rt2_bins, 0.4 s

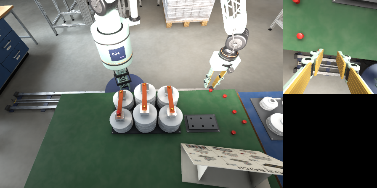R 653 511 93, -1 -2 -100, -34 -94 2, 42. Base. Camera 1078 -78 852, -56 14 -82, 32 94 -6

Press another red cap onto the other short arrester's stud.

0 127 151 107 128 128 128 194 128 128 128
